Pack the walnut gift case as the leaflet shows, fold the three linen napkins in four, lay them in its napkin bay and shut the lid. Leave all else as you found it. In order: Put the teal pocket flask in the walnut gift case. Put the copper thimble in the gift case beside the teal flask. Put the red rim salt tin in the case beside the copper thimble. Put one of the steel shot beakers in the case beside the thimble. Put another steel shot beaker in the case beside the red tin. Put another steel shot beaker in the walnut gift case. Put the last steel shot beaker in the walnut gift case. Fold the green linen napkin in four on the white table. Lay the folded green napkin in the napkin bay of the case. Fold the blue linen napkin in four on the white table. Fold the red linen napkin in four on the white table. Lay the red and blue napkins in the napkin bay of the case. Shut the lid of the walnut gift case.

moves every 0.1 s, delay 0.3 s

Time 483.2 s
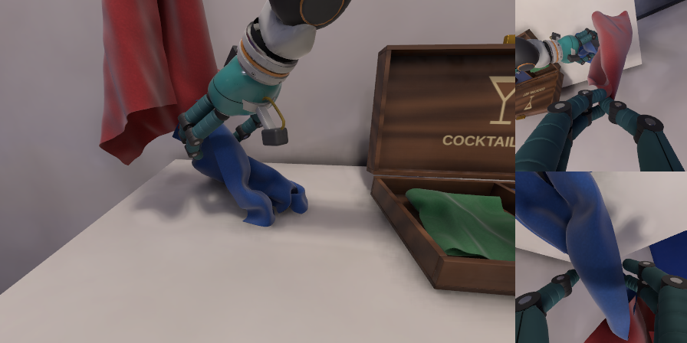C522 R486526341457571556421500439051t500465645i512534647m488534647e566447276 L469450328525588540415500553000t500507645i512499647m488499646e398422262 E506522

Rt500505500i500495500m500495500
Rt500505500i500495500m500495500
Rt500505500i500495500m500495500
Rt500505500i500495500m500495500
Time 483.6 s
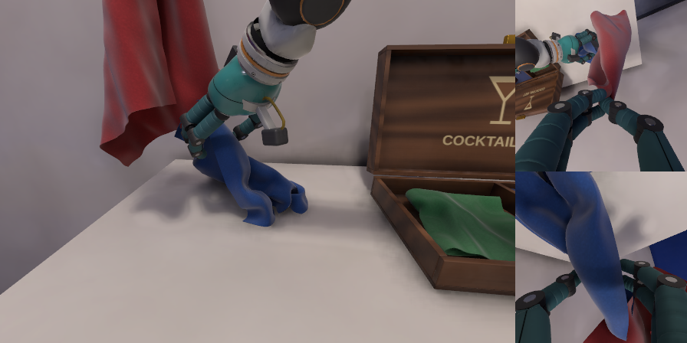C522 R486526341457571556421500439040t500471645i512528647m488528647e566447276 L469450328525588540415500553000t500507645i512499647m488499646e398422262 E506522

Rt500505500i500495500m500495500
Rt500505500i500495500m500495500
Rt500505500i500495500m500495500
Rt500505500i500495500m500495500
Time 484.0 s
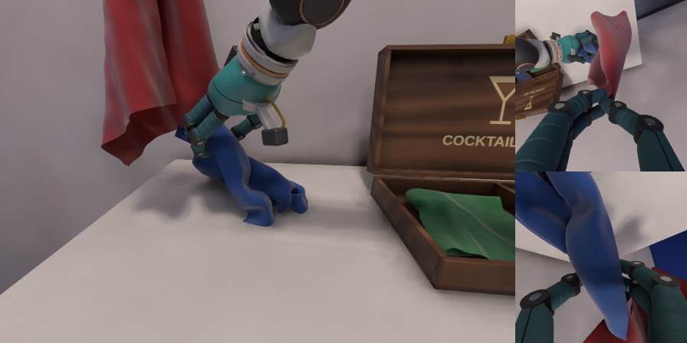C522 R486526341457571556421500439028t500478645i512522647m488522647e566447276 L469450328525588540415500553000t500507645i512499647m488499646e398422262 E506522

Rt500505500i500495500m500495500
Rt500505500i500494500m500495500
Rt500505500i500494500m500495500
Rt500505500i500494500m500495500
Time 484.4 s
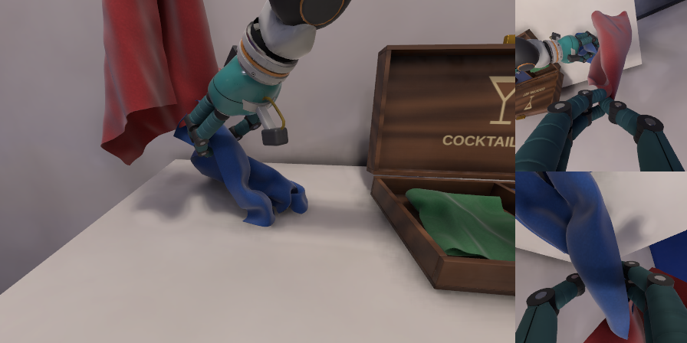C522 R486526341457571556421500439016t500484645i512516647m488516647e566447276 L469450328525588540415500553000t500507645i512499647m488499646e398422262 E506522

Rt500505500i500494500m500495500
Rt500505500i500494500m500495500
Rt500505500i500494500m500495500
Rt500505500i500494500m500495500
